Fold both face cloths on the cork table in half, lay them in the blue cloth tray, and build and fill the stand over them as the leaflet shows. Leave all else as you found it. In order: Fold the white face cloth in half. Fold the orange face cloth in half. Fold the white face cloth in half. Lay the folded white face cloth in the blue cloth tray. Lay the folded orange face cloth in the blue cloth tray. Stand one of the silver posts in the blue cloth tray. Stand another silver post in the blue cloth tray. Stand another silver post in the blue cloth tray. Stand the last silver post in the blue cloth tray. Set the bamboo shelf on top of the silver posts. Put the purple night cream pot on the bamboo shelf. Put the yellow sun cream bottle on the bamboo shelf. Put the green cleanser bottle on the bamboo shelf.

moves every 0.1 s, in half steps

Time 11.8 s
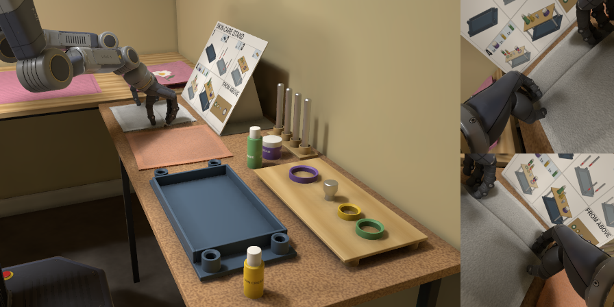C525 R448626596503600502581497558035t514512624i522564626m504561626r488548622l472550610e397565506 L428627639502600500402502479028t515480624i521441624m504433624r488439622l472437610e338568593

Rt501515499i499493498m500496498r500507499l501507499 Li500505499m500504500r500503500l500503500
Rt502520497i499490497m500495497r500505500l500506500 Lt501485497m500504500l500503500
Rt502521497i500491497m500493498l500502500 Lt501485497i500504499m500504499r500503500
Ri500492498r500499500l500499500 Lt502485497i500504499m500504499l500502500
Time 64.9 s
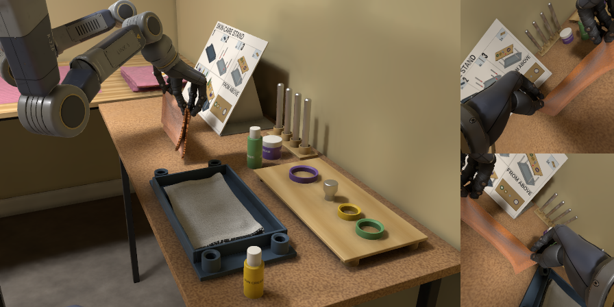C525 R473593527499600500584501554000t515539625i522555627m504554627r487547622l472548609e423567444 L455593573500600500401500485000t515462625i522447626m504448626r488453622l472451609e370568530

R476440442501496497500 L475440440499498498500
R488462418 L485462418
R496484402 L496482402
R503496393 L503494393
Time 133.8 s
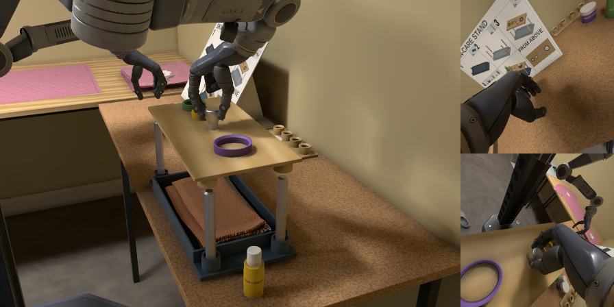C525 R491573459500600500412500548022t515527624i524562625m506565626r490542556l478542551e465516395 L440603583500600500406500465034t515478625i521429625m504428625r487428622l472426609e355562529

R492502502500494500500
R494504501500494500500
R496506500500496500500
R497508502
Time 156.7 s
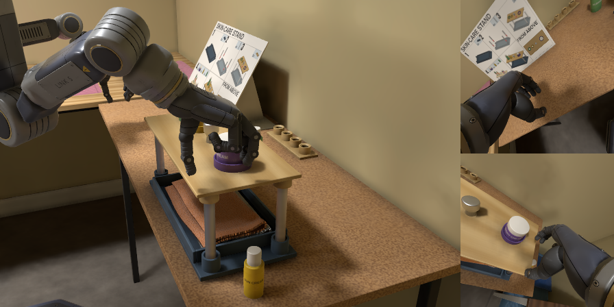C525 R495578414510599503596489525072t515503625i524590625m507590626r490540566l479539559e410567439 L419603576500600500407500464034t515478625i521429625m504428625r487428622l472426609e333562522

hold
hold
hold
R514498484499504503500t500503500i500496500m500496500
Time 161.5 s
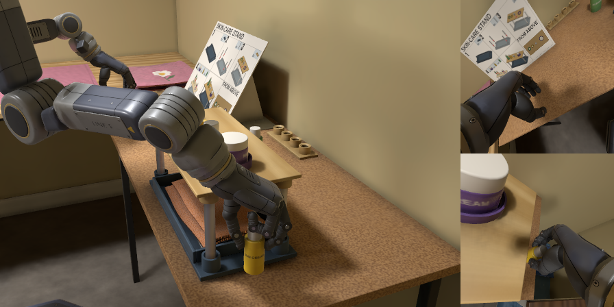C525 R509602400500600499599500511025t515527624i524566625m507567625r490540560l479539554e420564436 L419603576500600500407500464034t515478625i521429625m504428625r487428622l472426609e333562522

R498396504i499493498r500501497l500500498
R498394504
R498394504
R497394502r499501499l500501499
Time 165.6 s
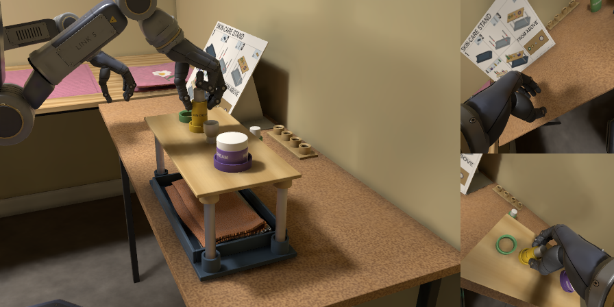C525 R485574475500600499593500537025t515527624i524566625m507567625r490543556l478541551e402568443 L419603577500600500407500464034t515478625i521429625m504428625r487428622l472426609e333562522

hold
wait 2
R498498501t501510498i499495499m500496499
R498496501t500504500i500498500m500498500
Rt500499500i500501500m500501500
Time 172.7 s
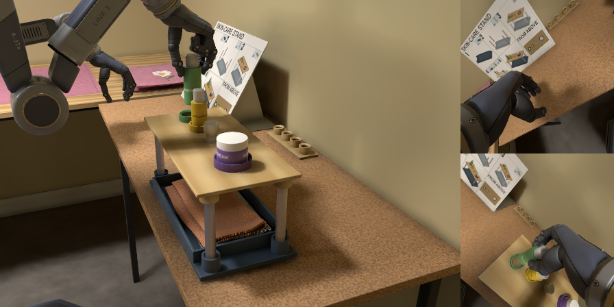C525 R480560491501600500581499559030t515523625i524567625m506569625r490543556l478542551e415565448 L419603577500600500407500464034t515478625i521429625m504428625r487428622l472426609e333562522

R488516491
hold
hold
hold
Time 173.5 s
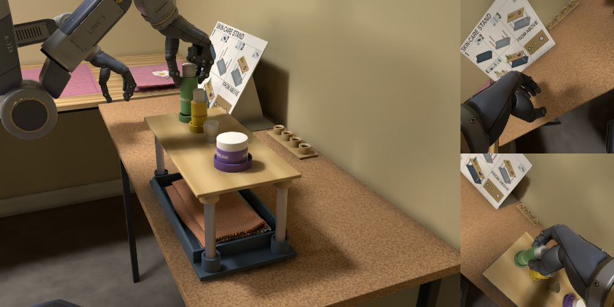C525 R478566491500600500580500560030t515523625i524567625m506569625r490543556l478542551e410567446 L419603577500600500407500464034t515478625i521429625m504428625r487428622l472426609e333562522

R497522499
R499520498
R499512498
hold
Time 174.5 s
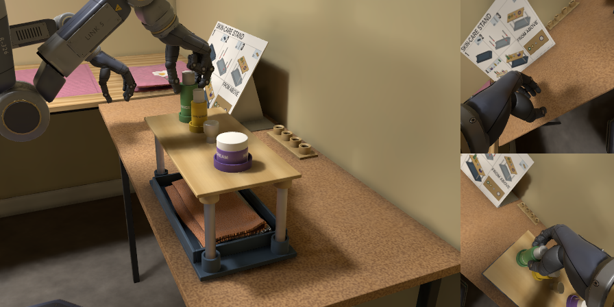C525 R478569491500600500580501560034t515521625i524569626m506571626r490543556l478542551e408567445 L419603577500600500407500464034t515478625i521429625m504428625r487428622l472426609e333562522

R498462497t500493500i500508500m500507500r500499502l500499501
R504442488t500490500i500512500m500510500r500497503l500499504
R517436473500502500500t500492500r500499505l500499503
R533462447500506500500r500499503l501499505
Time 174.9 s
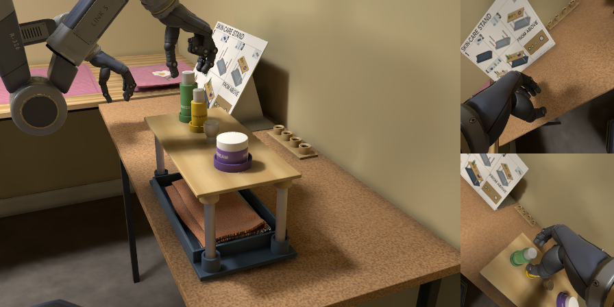C525 R480558488500600500581500559053t515512625i524580626m506581625r490541559l478540554e416565448 L419603577500600500407500464034t515478625i521429625m504428625r487428622l472426609e333562522

R544500419500508500500t500499500r500501505l500500503
R538522402500508500500r500499505l500500503
R519530397500510500500r500499505l500500502
R489532401500512500500
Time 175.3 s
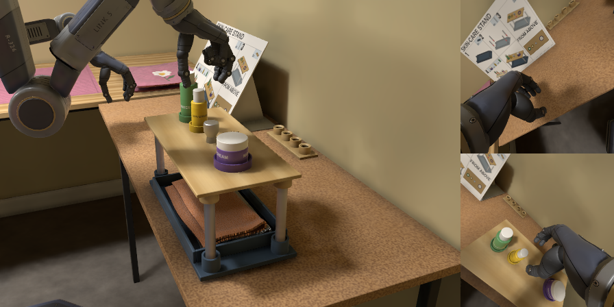C525 R488561469500600500584500554056t515511625i524582625m506582625r490540565l478540558e416565445 L419603577500600500407500464034t515478625i521429625m504428625r487428622l472426609e333562522

R463534405499514498500
R449534409499514498500l501500501
R444534412500512500500
R442534413500512500500l500499501
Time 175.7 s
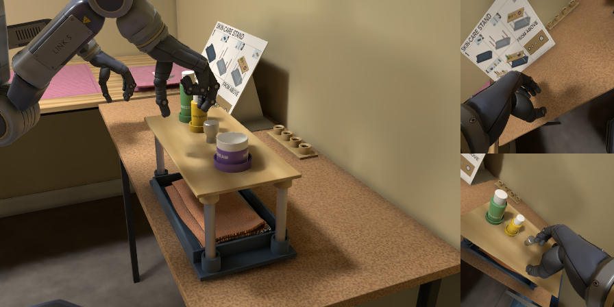C525 R478569449500600500589500545056t515511625i524582625m506582625r490540566l479540559e400568442 L419603577500600500407500464034t515478625i521429625m504428625r487428622l472426609e333562522

R442534413500512500500l500499501
R442536413498512501500
R441536412498514501500
R440534413500514500500
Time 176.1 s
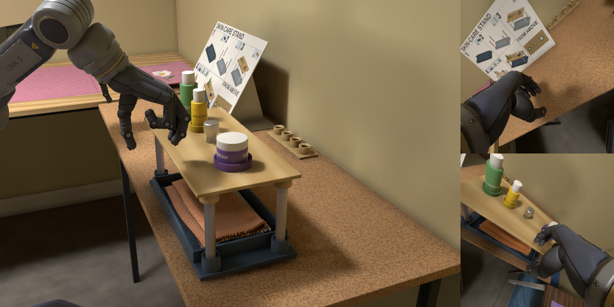C525 R468576432500600500593500538056t515511625i524582625m506582625r490540566l479539560e385567445 L419603577500600500407500464034t515478625i521429625m504428625r487428622l472426609e334562523

R442534413500512500500
R442536413500512500500
R442534413500512500500
R443534415498512501500
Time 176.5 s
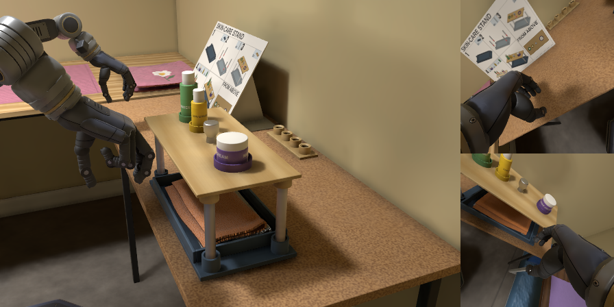C525 R453584411501600501596499527056t515511625i524582625m506582625r490540566l479539560e382566449 L419603577500600500407500464034t515478625i521429625m504428625r487428622l472426609e334562523

R448532419498512501500
R458526434500510500500
R467518454500506500500
R483508475
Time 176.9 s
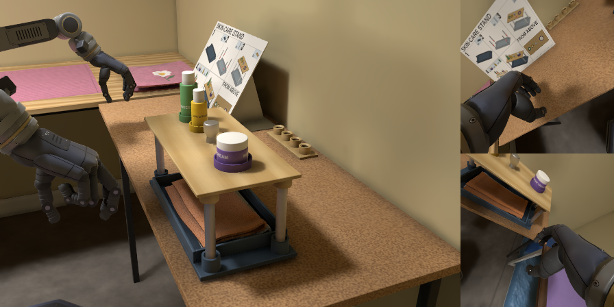C525 R444590396501600501598499520056t515511625i524582625m506582625r490540566l479539560e387567449 L419603576500600500407500464034t515478625i521429625m504428625r487428622l472426609e334562523

hold
hold
hold
hold
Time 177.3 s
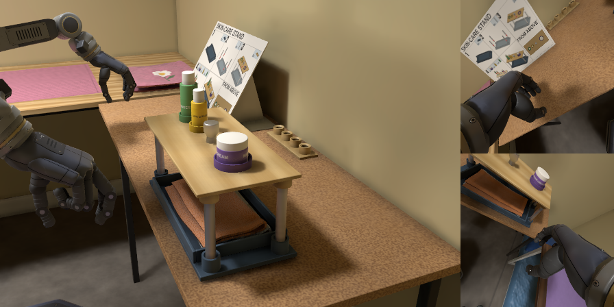C525 R444590395501600500598499520056t515511625i524582625m506582625r490540566l479539560e387567449 L419603577500600500407500464034t515478625i521429625m504428625r487428622l472426609e334562523

hold
hold
hold
hold
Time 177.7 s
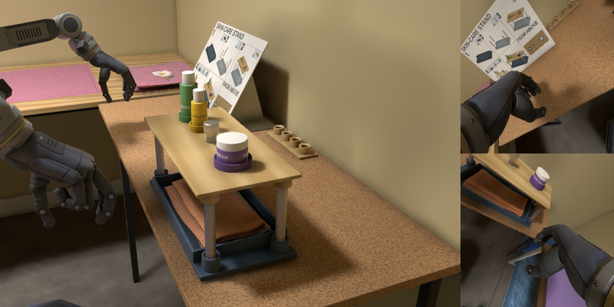C525 R444590395501600500598499520056t515511625i524582625m506582625r490540566l479539560e387567449 L419603576500600500407500464034t515478625i521429625m504428625r487428622l472426609e334562523

hold
hold
hold
hold
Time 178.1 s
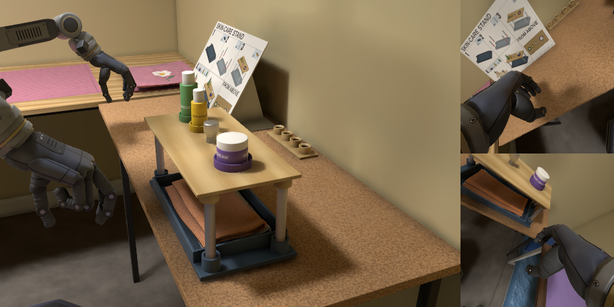C525 R444590395501600500598499520056t515511625i524582625m506582625r490540566l479539560e387567449 L419603576500600500407500464034t515478625i521429625m504428625r487428622l472426609e334562523

done
